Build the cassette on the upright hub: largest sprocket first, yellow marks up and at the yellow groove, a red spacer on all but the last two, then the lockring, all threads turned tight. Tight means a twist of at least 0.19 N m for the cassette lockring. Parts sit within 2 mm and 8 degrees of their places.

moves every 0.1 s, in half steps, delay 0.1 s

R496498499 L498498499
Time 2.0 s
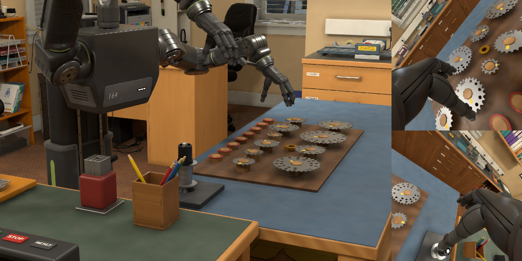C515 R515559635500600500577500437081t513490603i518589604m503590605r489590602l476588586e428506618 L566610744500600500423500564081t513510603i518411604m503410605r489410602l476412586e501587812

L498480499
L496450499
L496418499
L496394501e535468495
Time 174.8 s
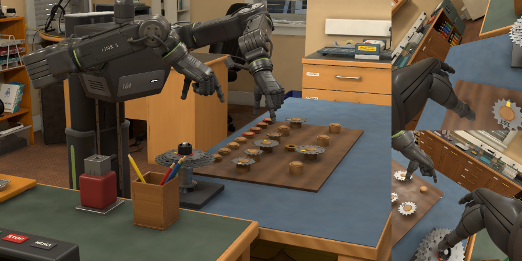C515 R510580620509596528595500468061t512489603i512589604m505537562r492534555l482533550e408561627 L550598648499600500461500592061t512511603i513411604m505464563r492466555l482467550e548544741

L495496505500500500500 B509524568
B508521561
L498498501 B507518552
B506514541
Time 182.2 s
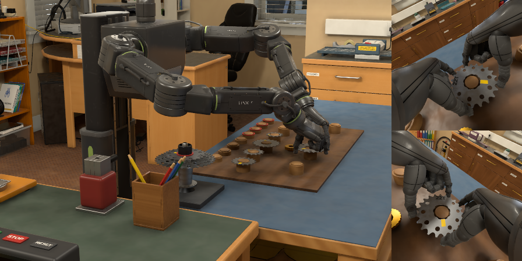C515 R583630673505594534599500488050t512496604i512582605m505537562r492534555l482533550e484583646 L587631686483594470413500550051t511504604i512418605m505464563r492466555l482467550e562565782

R463422475500524500500t501501501 L477422469500524500500t502498500i500501500
R453412466500532500500 L468410458500532500500
R445402460500538500500t502502501i501498500 L464402449500538500500
R441400457500540500500 L461398446498540499500t502497501
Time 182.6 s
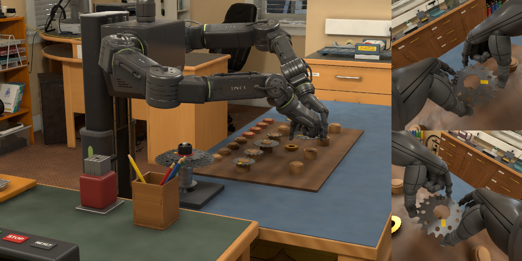C515 R578619669509594533597499475051t511496605i512582605m505537562r492534555l482533550e479577641 L584619681479594473420500560050t512504604i512418605m505464563r492466555l482467550e562559781

R445402460500540500500 L462402448498540499500
R450410464500536500500t501503501i500496501m500500499r500500499l500500499 L463410453498536499500t503497501
R456424471500530500500m500500498r500500498e465460482 L467424460500532500500t503497501
R463436475500524500500t501502500i500497501l500501498e474468489 L474438468500526500500t503496501e485492465
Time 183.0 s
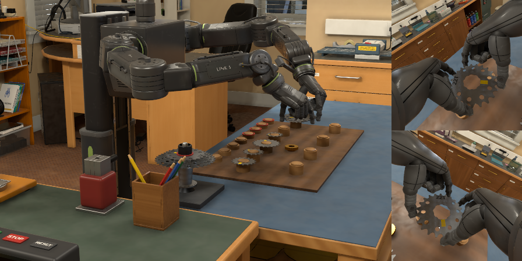C515 R570604662516594531590499455050t512497605i513582605m505537562r492534555l482533550e470571636 L578604673475594478435500576050t512504604i512418605m505464563r492466555l482467550e560556776

R475456485499516502500i500497501m500500498 L481458478e488494476
Le492490483
L494490498498504501500
R499496504500502500500r500501499 Li501501501
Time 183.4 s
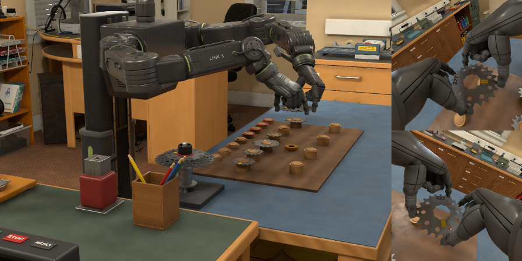C515 R566597659519594529585499448050t511497604i512582605m505537560r492534553l482533548e466567634 L575597669472594481442500582050t512503605i512418605m505464563r492466555l482467550e558554771

hold
R499498504 L499498504500500500500
Lt503496500
L498498501t501496501i500503501m500500499
